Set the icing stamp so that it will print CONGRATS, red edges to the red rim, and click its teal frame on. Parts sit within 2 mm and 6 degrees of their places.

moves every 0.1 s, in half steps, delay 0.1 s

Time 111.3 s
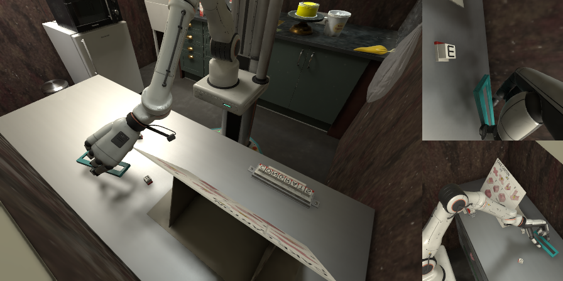C546 R409633351434571523465498407030t521531677i521601678m509564589r485561579l469559572e493515437

R538446506484540469500
R553448509480546467500
R567452510477550468500
R573458511477552472500
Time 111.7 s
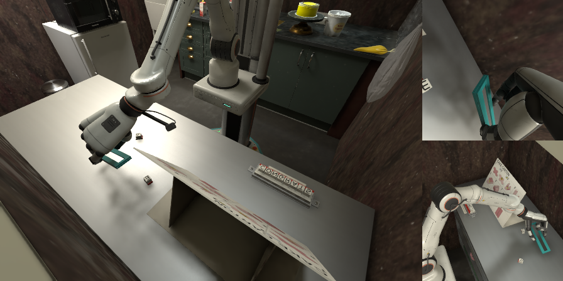C546 R419622352459587528439497421030t519531677i521601678m509564589r485561579l469559572e497510442

R579466512477552477500
R587468510475556480500
R592474511475556483500
R597478509478558487500
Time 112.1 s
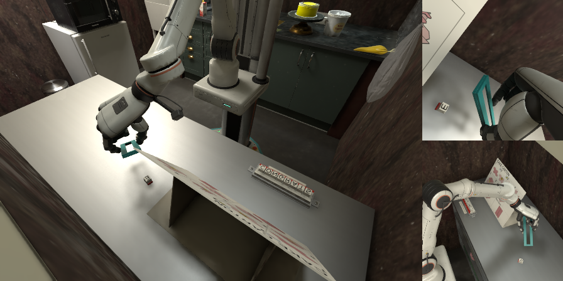C546 R438615354486597521413498451030t519531677i521601678m509564589r485561579l469559572e504507448

R603480508479560492500
R606484505483562494500
R610486503486562496500
R612490500489562498500
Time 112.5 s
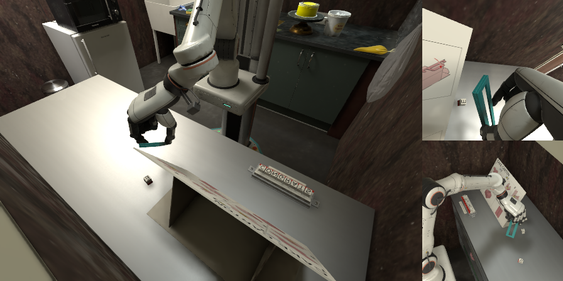C546 R461611354499600506400499494030t519531677i521601678m509564589r485561579l469559572e510505450

R615494499494564499500t499508498i502492498
R614496496498564499500
R612498492504562498500
R612502488506564494500
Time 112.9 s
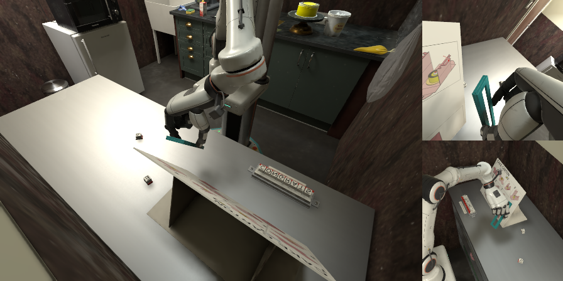C546 R485609353499600499409500541031t518531676i522600678m509564589r485561579l469559572e517509441

R609506486507564492500
R606506487509562489500
R600508485512562484500
R595512485512562479500
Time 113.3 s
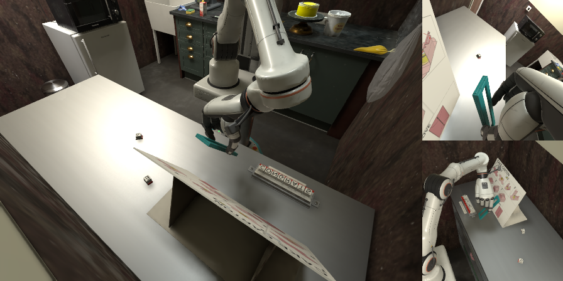C546 R510609350504600503437500578030t518531676i522600678m509564589r485561579l469559572e522521424

R586514484510558476500
R582514484508556472500t502508499
R572516485507554469500
R564516487505550468500
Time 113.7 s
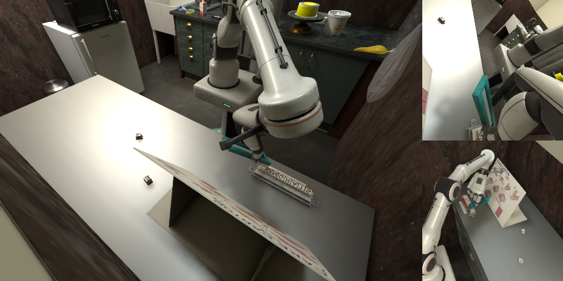C546 R532612346522597506477499597031t518531676i522600678m509564589r485561579l469559572e522534412

R556518489501548468500
R550518490496544467500
R545520492494542466500
R539524493493544465500
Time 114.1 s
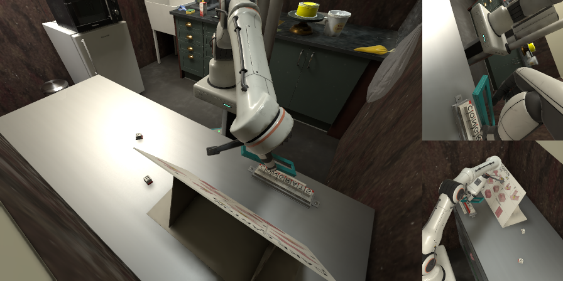C546 R546615342544590496512498599031t519531676i522600678m509564589r485561579l469559572e517535411

R536528494488544465500
R530534497486542466500
R521536501485538467500
R509534505487530476500
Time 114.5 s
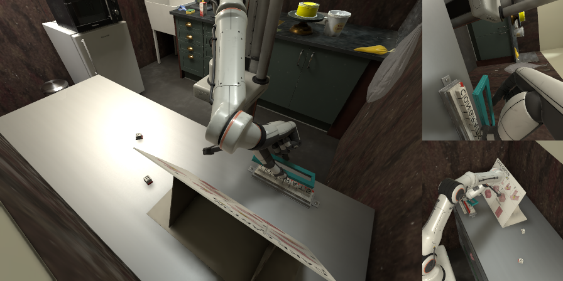C546 R556621338560576474542498591031t519531676i522600678m509564589r485561579l469559572e512528417

R500528507489520484500
R498526508493510491500
R499522506
R500518504
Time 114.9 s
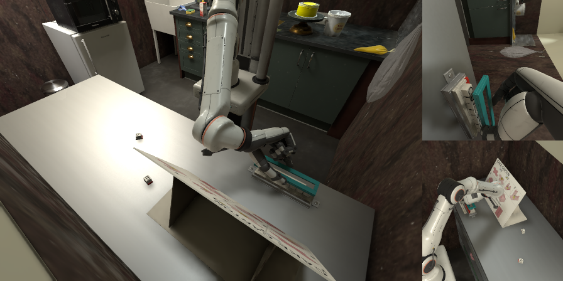C546 R558627338564565458556498583031t519531676i522600678m509564589r485561579l469559572e509525420

R500512504
R498506503
R498502503
hold
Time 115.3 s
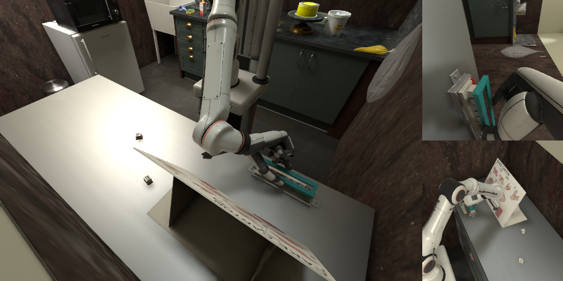C546 R558630338564564458556498583031t519531676i522600678m509564589r485561579l469559572e509527418

hold
R500498504
R503502507490502501500
R509506508479502504500
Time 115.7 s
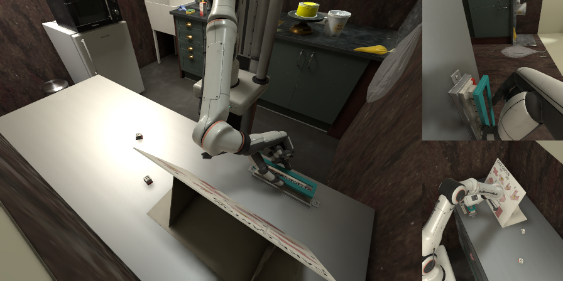C546 R558631338564564457557499582031t519531676i522600678m509564589r485561579l469559572e509527418

R508504510475500506500
R503502507478500510500
R500504504486500508500
R500504504492500505500
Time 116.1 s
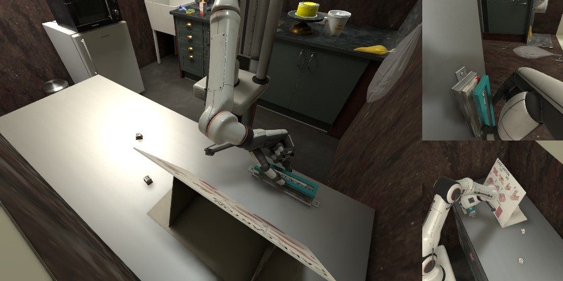C546 R559632338560559446557516581031t519531676i522600678m509564589r485561579l469559572e511521424

R501504503
hold
R502500501
R503500499
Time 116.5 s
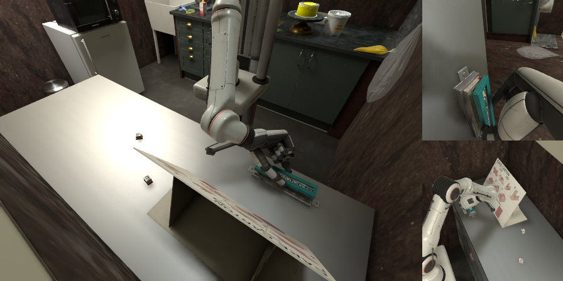C546 R559633338559559445556518581031t519531676i522600678m509564589r485561579l469559572e511520425

R503500499502500504500
R502500501504500505500
R498500499
R495500497502500501500
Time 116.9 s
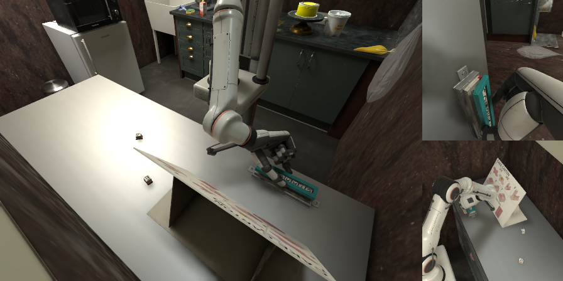C546 R560634338558562447556518581031t519531676i522600678m509564589r485561579l469559572e512521424

R494498499508500495500
R496498500516500489500
R496500500518500485500
R497500501517500487500
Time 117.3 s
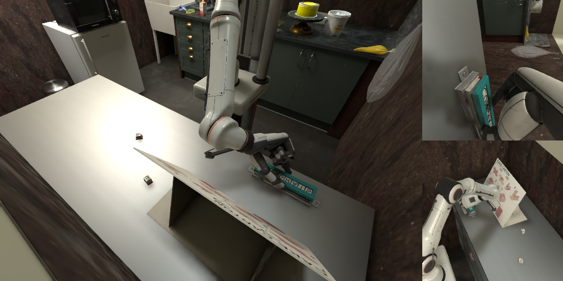C546 R559634337561563452557508582031t519531676i522600678m509564589r485561579l469559572e511524421

R499500502512500491500
R499502502509500493500t502509499i500493499
hold
hold
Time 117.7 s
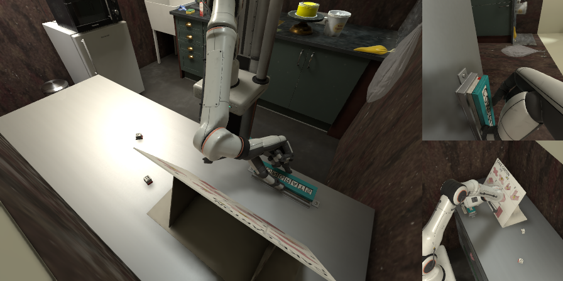C546 R559635337565563458557497582031t519531676i522600678m509564589r485561579l469559572e509529416

hold
hold
hold
R501500503
R501504503
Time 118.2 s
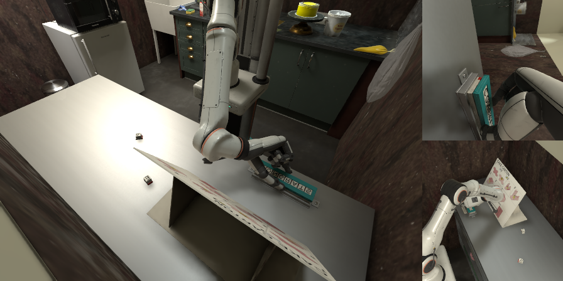C546 R559635337565563457557497582030t520531677i522600678m509564589r485561579l469559572e509529416

R501506503
R501506503
R501506503
R500506504
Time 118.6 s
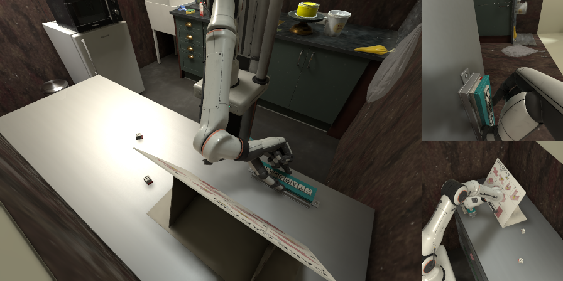C546 R559636337565563457557497582030t519531676i522600678m509564589r485561579l469559572e509530416

hold
R501500503
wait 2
Rt501506499i501494499
R499498502t500502500i500498500
Rt500499500i500501500
Rt500499500i500501500
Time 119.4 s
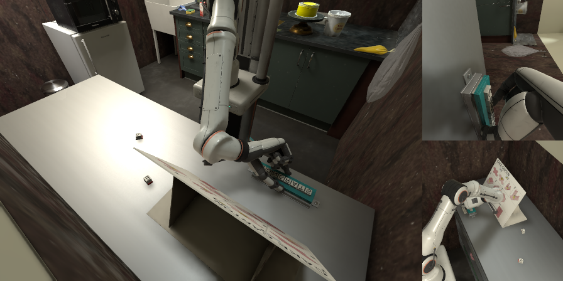C546 R559637337565563457557497582033t518529677i521601678m509564589r485561579l469559572e509530415

R499496502t500498500i500502500
R499492502t500498500i500502500
R501488503t501495500i500505500m500499502r500499502l500499502
R501484503t502497500m500499508
R499482502t502498500m500499508r500497508l501497507
